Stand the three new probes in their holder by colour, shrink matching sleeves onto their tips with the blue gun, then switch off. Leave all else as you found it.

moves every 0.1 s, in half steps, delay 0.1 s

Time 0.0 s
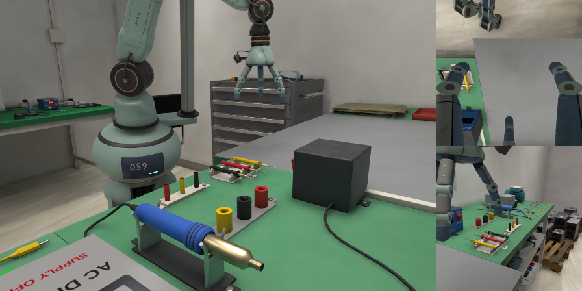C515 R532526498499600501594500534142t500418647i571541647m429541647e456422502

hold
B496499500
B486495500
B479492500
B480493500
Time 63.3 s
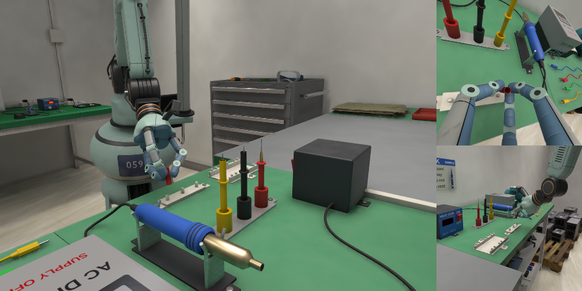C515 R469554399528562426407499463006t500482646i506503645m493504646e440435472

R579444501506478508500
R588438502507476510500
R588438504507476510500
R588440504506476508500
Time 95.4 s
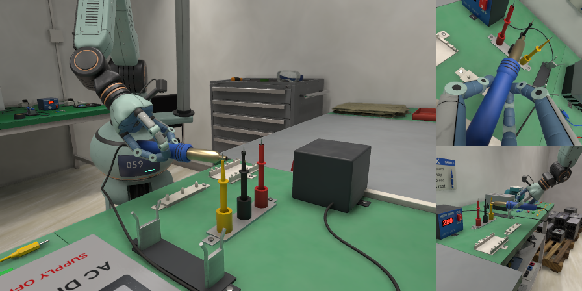C515 R470545397564568465451500413017t500463646i506504644m496502644e428432472

R500498500
hold
hold
hold
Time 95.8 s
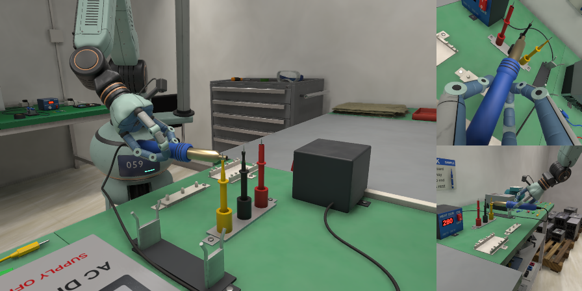C515 R470545397564568465451500413017t500463646i506504644m496502644e428432472

R500498500
hold
hold
hold
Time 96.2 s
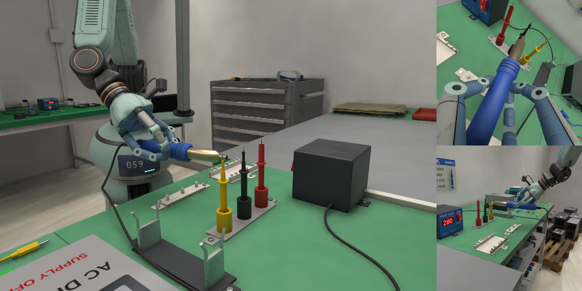C515 R470545397564568465451500413017t500463646i506504644m496502644e428432472

R507502510
R518504523
R532504541
R540506553
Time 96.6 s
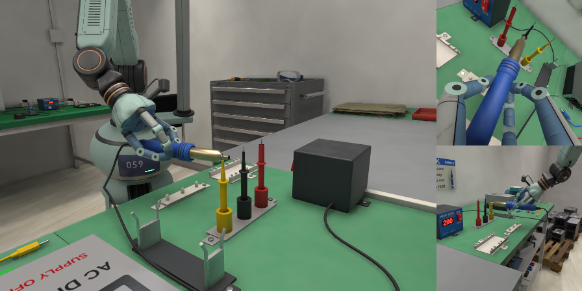C515 R472545399564568465451500413017t500463646i506504644m496502644e429432473

R534506544
R523504529
R511502515
hold
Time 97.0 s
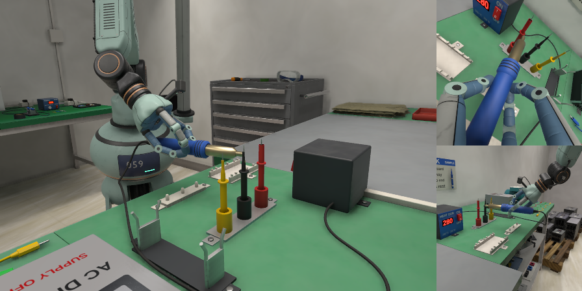C515 R479546408564569464451500413017t500463646i506504644m496502644e432430477

R500498500
hold
hold
hold
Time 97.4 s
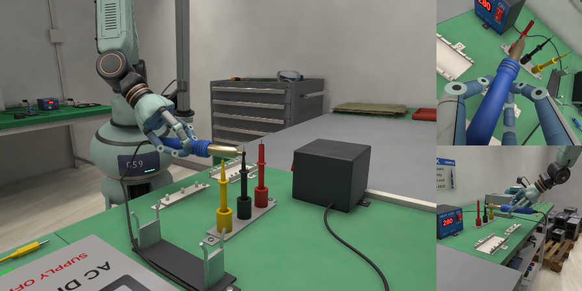C515 R479546409564569465451500413017t500463646i506504644m496502644e432429477

R500498500
hold
hold
R500498500
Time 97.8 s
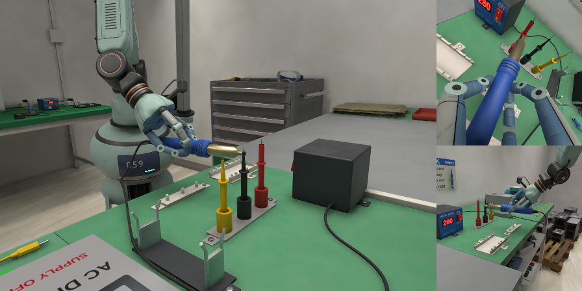C515 R479546409564569465451500413017t500463646i506504644m496502644e432429477

hold
hold
hold
R500498500
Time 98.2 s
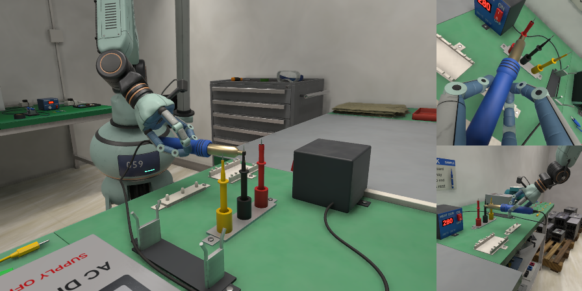C515 R479546409564569465451500413017t500463646i506504644m496502644e432429477

hold
hold
R498498501
hold
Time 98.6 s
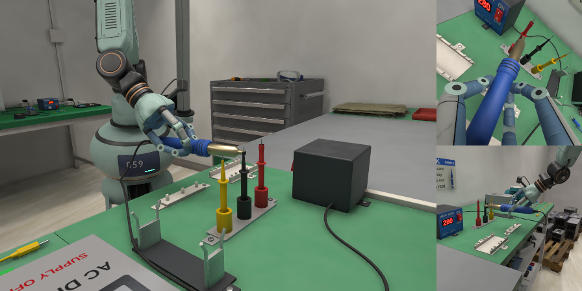C515 R479546409564569465451500413017t500463646i506504644m496502644e432429477

R500498500
hold
hold
R500498500
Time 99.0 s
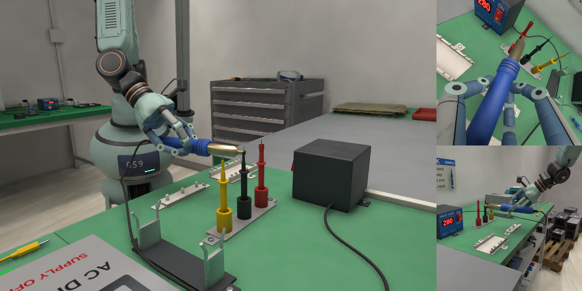C515 R479546409564569465451500413017t500463646i506504644m496502644e432429477

hold
Rm529483471
R501498502
hold
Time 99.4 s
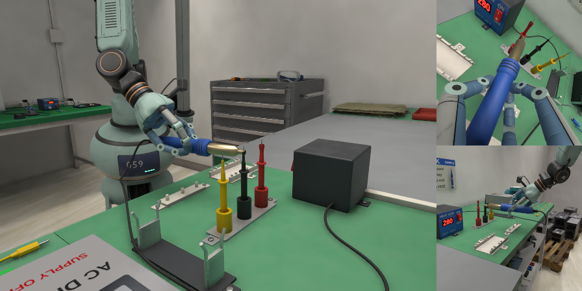C515 R479545409564569465451500413017t500463646i506504644m496502644e432429477

hold
hold
R500498500
hold
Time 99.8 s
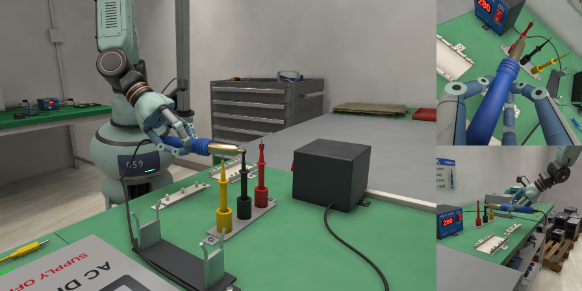C515 R480545409564569465451500413017t500463646i506504644m496502644e432429478

hold
R498498501
hold
R500498500
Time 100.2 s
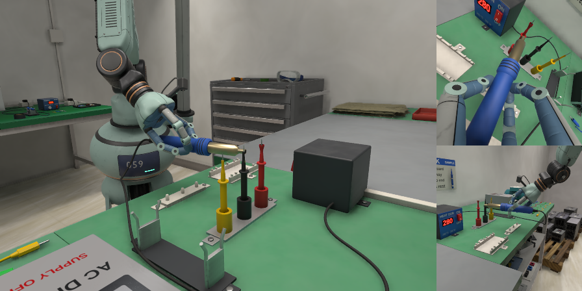C515 R480545409564569465451500413017t500463646i506504644m496502644e432429478

hold
hold
hold
R500498500
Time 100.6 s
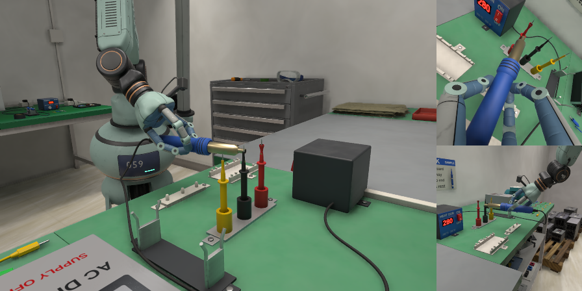C515 R480545409564569465451500413017t500463646i506504644m496502644e432429478

hold
hold
hold
R500498500
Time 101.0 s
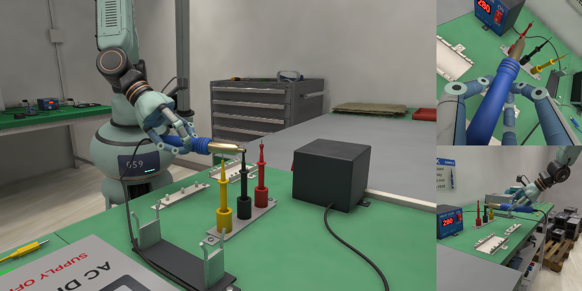C515 R480545409564569465451500413017t500463646i506504644m496502644e432429478

hold
Rm529482470
R498498501
hold
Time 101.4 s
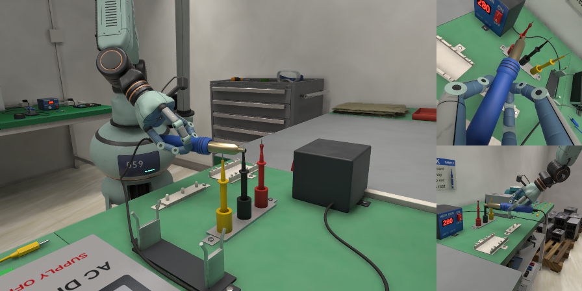C515 R480545409564569465451500413017t500463646i506504644m496502644e432429478

hold
R500498500
hold
hold
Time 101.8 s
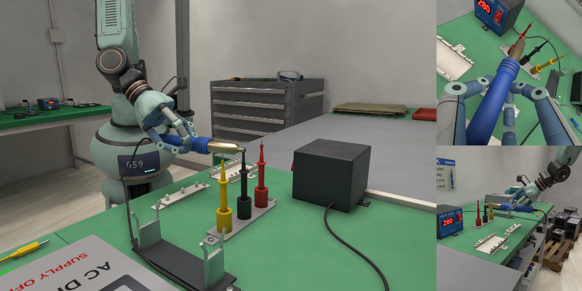C515 R480544409564569465451500413017t500463646i506504644m496502644e432429478

hold
R500498500
hold
hold
